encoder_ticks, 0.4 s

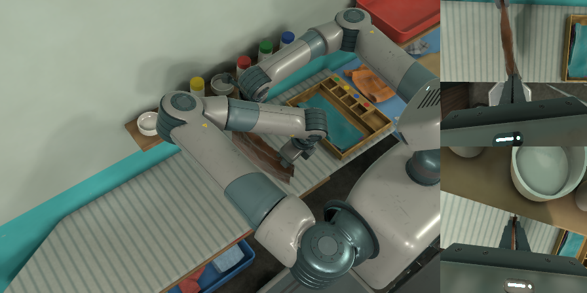R joints 87 17 -95 106 73 -88 83, 586 -15 183, 21 -4 -98, 11 -99 7, 9. L joints 94 7 -105 133 -109 83 -45, 392 -36 180, 21 -4 -98, 11 -99 6, 2. Torso joints 759. Base. Camera -36 591 1312, 43 -37 -82, -63 -78 2
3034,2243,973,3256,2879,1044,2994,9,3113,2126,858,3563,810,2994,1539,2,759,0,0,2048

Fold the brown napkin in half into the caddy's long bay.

3035,2235,971,3248,2878,1041,2994,4,3113,2135,856,3569,807,2992,1536,5,759,-18,-78,1953
